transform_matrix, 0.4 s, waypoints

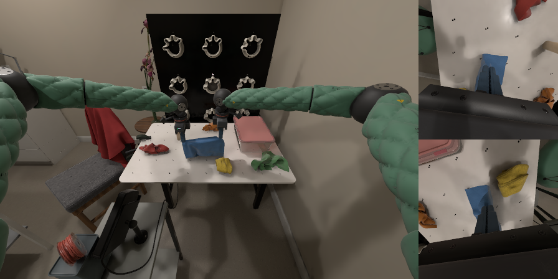R 823 -34 164, 0 1 -100, -100 -4 0, 1. L 817 171 137, 0 -1 -100, 100 3 0, 2. Base. Head 2 36. Camera 153 4 637, 80 3 -60, 4 -100 0
right matrix: 0.037 -0.999 0.003 0.823 -0.999 -0.037 0.005 -0.034 -0.005 -0.003 -1.000 0.164; gripper: 0.001
left matrix: -0.028 1.000 -0.001 0.817 1.000 0.028 -0.012 0.171 -0.012 -0.002 -1.000 0.137; gripper: 0.002
base: 0.000 0.000 0.000
head: 0.035 0.630

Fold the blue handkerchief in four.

right matrix: 0.035 -0.999 0.001 0.802 -0.999 -0.035 -0.004 -0.039 0.004 -0.001 -1.000 0.131; gripper: 0.000
left matrix: -0.030 1.000 -0.004 0.794 1.000 0.030 -0.001 0.173 -0.001 -0.004 -1.000 0.102; gripper: 0.003
head: 0.034 0.628
